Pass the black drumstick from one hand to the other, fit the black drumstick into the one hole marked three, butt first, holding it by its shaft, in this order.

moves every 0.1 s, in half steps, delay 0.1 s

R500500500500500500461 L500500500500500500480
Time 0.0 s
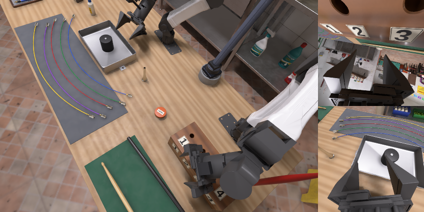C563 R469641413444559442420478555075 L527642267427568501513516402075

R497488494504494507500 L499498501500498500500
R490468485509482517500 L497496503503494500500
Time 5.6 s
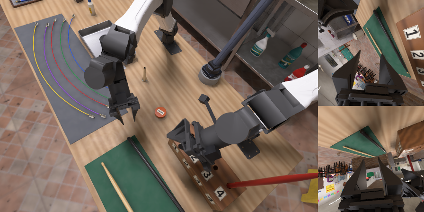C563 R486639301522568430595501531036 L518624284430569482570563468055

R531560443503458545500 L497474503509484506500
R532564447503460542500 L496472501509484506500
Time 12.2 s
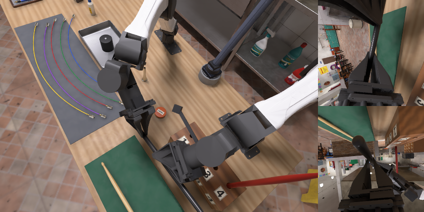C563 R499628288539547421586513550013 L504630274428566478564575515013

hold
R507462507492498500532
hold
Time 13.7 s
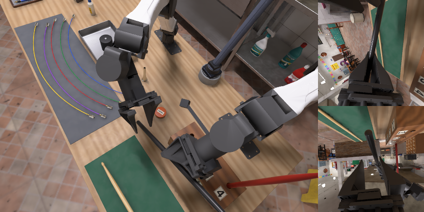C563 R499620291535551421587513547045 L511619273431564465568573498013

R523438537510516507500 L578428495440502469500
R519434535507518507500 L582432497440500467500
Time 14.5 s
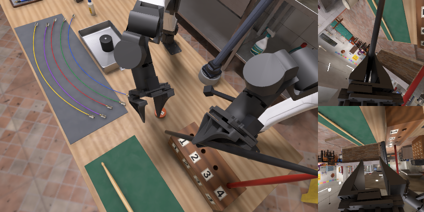C563 R504615297525560424591512540045 L529602275444555438582545465013

L612462472446494455500
L610472468447494451500
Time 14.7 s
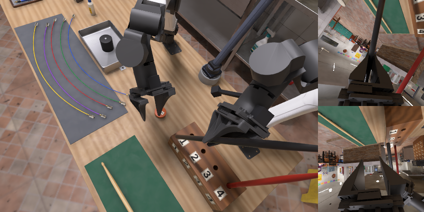C563 R504615298524561424591512539045 L535600274448552433585534461013

L603482467449496452500
L580484467453498462500
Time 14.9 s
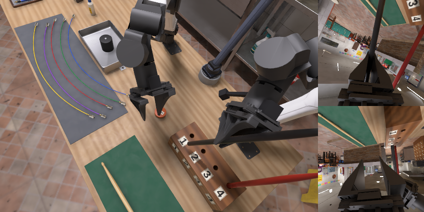C563 R504615298524562425591512539045 L541599273453550427588521458013

L559484468459498473500
L548504469469496480500
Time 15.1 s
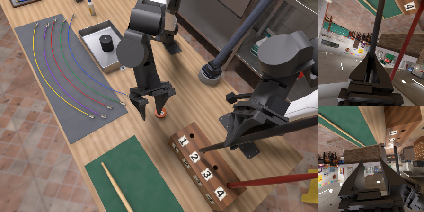C563 R504615298523562425592512538045 L546597271457546422589511457013

L539522471479492482500
L528522477
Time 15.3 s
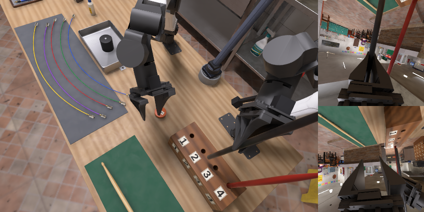C563 R504615298523562425592512538045 L550598269460543419590503457013

hold
hold
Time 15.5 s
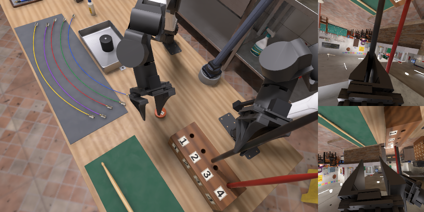C563 R504615298523562425592512538045 L552600268462543418591498458013

hold
L506506489497502503500
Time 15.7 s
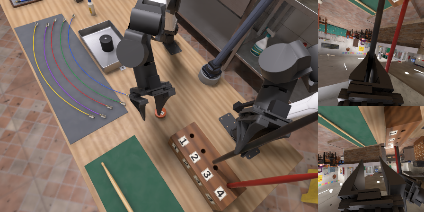C563 R504615298523562425592512538045 L552601268463542417591498458013

L510518487500506503500
L515526484
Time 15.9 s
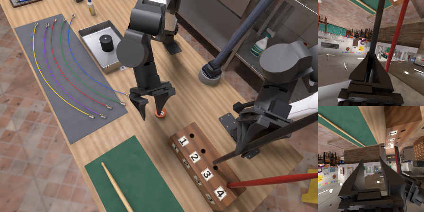C563 R504615298523562425592512538045 L553601267463542417591498459013

L511528489500506503500
L500524494
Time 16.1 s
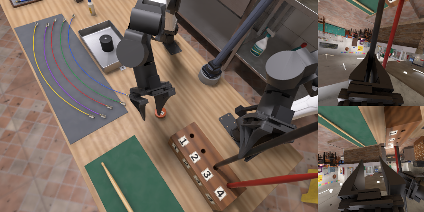C563 R504615298523562425592512538045 L556603266464542417591498459013

L490524499
L487524499499506504500
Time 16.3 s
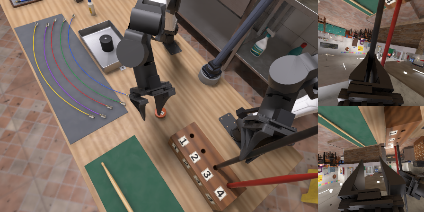C563 R504615298523562425592512538045 L556605266463543417591498458013

L487528496
L490540496
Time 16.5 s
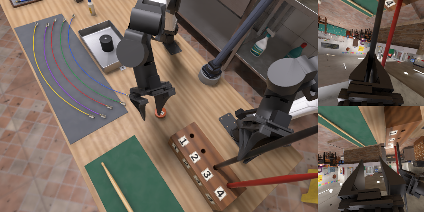C563 R504615298523562425592512538045 L556607266462543418591498458013

L494546497499502501500
L494540500
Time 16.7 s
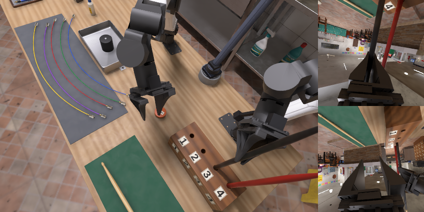C563 R504615298523562425592512538045 L556610266462542418591498458013

hold
hold
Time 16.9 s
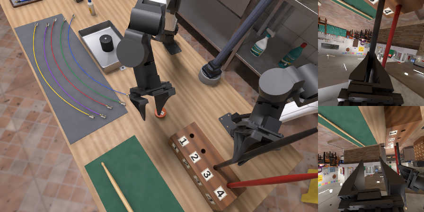C563 R504615298523562425592512538045 L556614266463543418590497457013

hold
L489514497500502506500
L484528496497504509500
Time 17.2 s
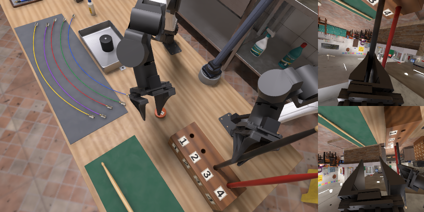C563 R504615298523562425592512538045 L556614266462543418590497457013

L484544496
L486550497499504507500
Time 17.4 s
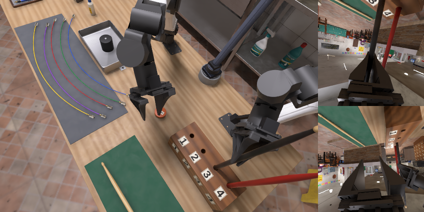C563 R504615298523562425592512538045 L556615266462542418591498458013

L487542496
L487532496
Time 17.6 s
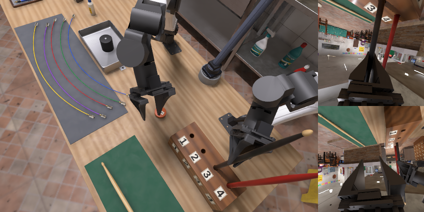C563 R504615298523562425592512538045 L556620266462543418590497457013

L490528496499502507500
L491526497
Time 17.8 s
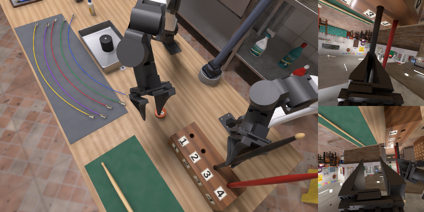C563 R504615298523562425592512538045 L556623265462543418590497457013

L491516497500502506500
L491512497
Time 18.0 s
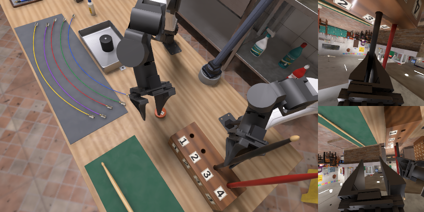C563 R504615298523562425592512538045 L556625265462543418590497457013

hold
hold
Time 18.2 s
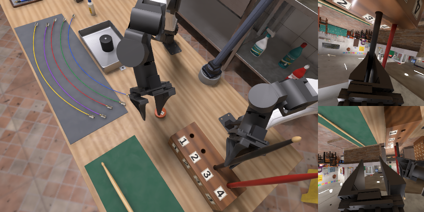C563 R504615298523562425592512538045 L556626265462542418590498457013

L490510499500502503531
hold
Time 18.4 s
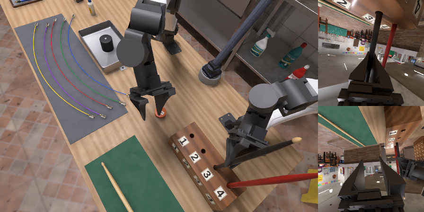C563 R504615298523562425592512538045 L556626265462542418590498457013

hold
hold
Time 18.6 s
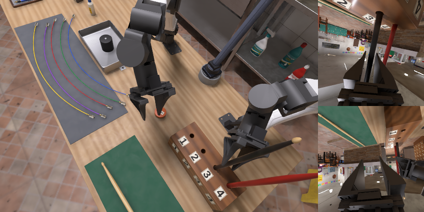C563 R504615298523562425592512538045 L555626265461542418590498457038

L509508511507498499500
L540510531518488490500
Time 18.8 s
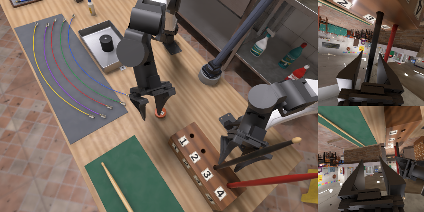C563 R504615298523562425592512538045 L555626265461542418590498457044

L556508549525484486500
L558496560527484487500
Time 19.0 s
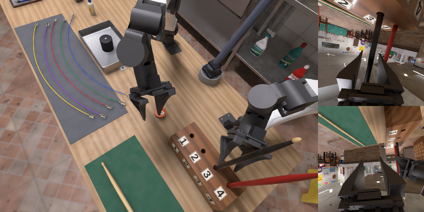C563 R504615298523562425592512538045 L556627266461543418590499457044

L543488559520488491500
L523492559514496494500
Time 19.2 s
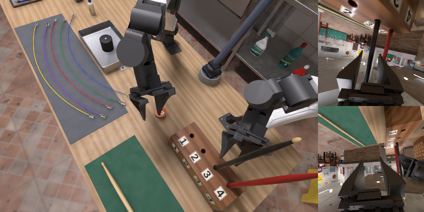C563 R504615298523562425592512538045 L558626270463549421590500457044

L493496561507508499500
L457494567503520503500
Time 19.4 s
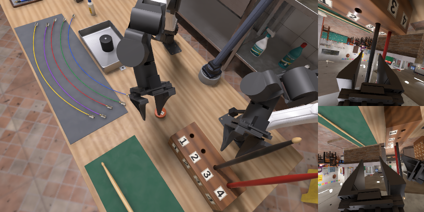C563 R504615298523562425592512538045 L558625275462553424590501455044

L440490564500524506500
L440488553499522507500
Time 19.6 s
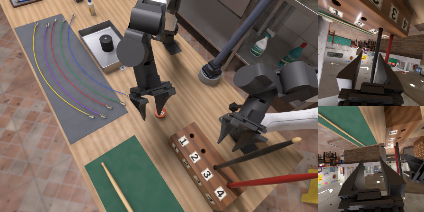C563 R504615298523562425592512538045 L556626281458555428586500449044

L452486537499514507500
hold
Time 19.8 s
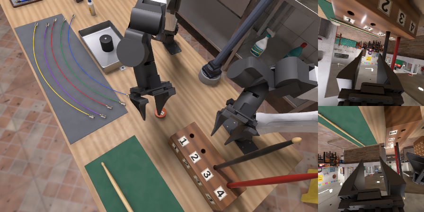C563 R504615298523562425592512538045 L552626285453555431582497442044

L475480512500502511500
hold
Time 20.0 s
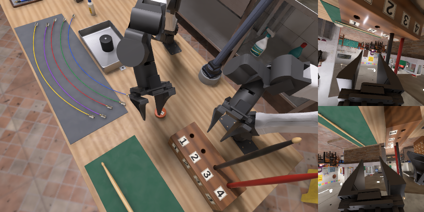C563 R504615298523562425592512538045 L550627288451555433580497440044

hold
hold
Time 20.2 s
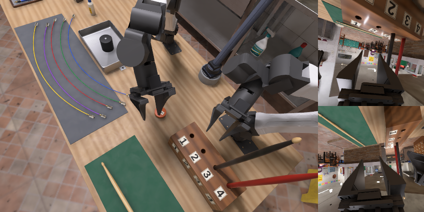C563 R504615298523562425592512538045 L550627288451555433579497439044

hold
hold
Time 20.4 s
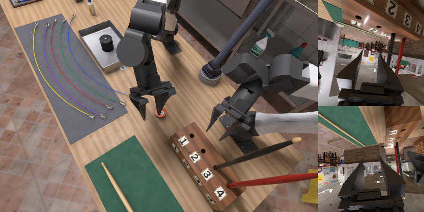C563 R504614298523562425592512538045 L550627288451555433579497439044

hold
L486482503
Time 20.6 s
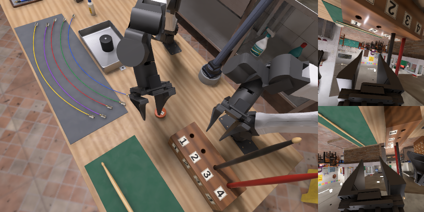C563 R504614298523562425592512538045 L550627288451555433579497439044

hold
hold
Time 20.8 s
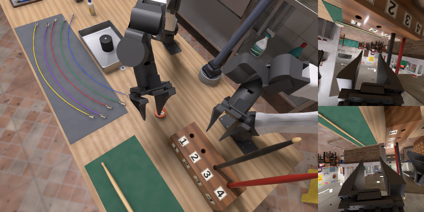C563 R504614298523562425592512538045 L550627288451555433579497439044

done
